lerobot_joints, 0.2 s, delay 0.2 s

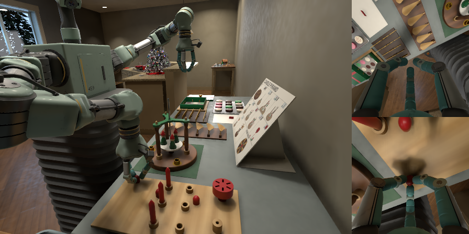R joints 84 51 -106 132 -135 92 26, 354 -217 27, 1 0 -100, -87 -50 -1, 14, tips 0 -17 143, 12 7 142, -12 7 142. L joints 126 55 -103 108 -108 124 -80, 423 296 322, 0 0 -100, -1 -100 0, 14, tips 0 15 147, 13 -8 147, -13 -8 147. Torso joints 385. Base. Camera 614 -660 401, -24 91 -33, 97 24 -4
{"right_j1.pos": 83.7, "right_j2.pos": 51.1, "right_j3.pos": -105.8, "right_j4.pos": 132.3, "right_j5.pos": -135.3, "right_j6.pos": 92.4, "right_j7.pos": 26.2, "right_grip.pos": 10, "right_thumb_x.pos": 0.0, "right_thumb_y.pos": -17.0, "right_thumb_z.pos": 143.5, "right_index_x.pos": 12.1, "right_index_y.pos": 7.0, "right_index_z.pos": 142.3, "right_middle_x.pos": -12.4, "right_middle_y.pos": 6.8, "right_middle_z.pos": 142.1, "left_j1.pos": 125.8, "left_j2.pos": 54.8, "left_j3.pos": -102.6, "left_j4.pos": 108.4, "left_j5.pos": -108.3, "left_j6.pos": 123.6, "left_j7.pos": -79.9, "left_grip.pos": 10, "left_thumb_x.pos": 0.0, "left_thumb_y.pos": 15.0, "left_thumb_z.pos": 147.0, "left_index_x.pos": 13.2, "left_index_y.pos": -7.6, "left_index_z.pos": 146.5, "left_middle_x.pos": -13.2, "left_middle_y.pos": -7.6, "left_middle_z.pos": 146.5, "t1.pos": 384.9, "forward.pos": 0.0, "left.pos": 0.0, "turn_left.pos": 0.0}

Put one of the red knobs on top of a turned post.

{"right_j1.pos": 83.6, "right_j2.pos": 51.1, "right_j3.pos": -105.8, "right_j4.pos": 132.2, "right_j5.pos": -135.4, "right_j6.pos": 92.2, "right_j7.pos": 26.3, "right_grip.pos": 10, "right_thumb_x.pos": 0.0, "right_thumb_y.pos": -16.8, "right_thumb_z.pos": 143.7, "right_index_x.pos": 11.2, "right_index_y.pos": 6.3, "right_index_z.pos": 143.2, "right_middle_x.pos": -11.6, "right_middle_y.pos": 6.4, "right_middle_z.pos": 143.0, "left_j1.pos": 125.8, "left_j2.pos": 54.8, "left_j3.pos": -102.6, "left_j4.pos": 108.4, "left_j5.pos": -108.3, "left_j6.pos": 123.6, "left_j7.pos": -79.9, "left_grip.pos": 10, "left_thumb_x.pos": 0.0, "left_thumb_y.pos": 14.8, "left_thumb_z.pos": 146.9, "left_index_x.pos": 12.9, "left_index_y.pos": -7.7, "left_index_z.pos": 146.4, "left_middle_x.pos": -12.9, "left_middle_y.pos": -7.7, "left_middle_z.pos": 146.4, "t1.pos": 385.0, "forward.pos": -0.1, "left.pos": 0.0, "turn_left.pos": 0.0}
